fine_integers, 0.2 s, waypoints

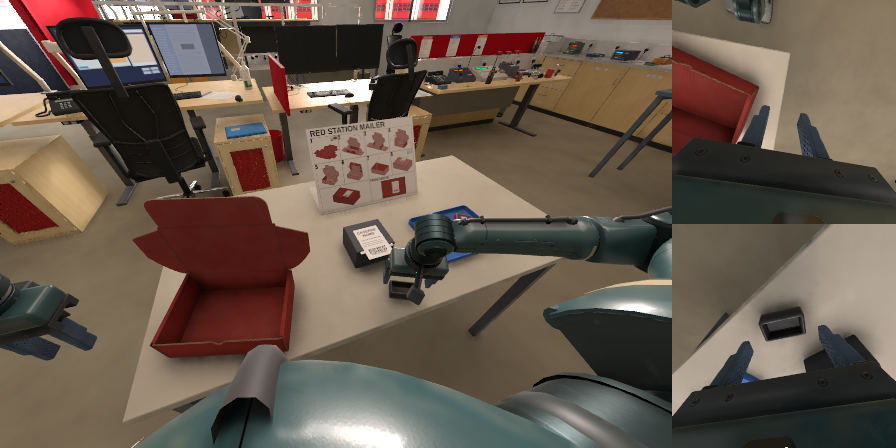R 360 -277 66, 18 -9 -98, 39 92 -1, 92. L 345 346 171, 0 -1 -100, 0 100 -1, 40. Base. Head -16 43. Camera 109 -23 549, 70 -20 -68, -27 -96 0
36023,-27737,6576,5798,28841,-719,9178,34506,34647,17141,29,31407,-98,3994,0,0,0,-2776,7504

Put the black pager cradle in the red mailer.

35928,-27793,2120,5687,28845,-700,9178,34495,34584,17143,29,31409,-96,3995,25,-51,3,-2758,7500
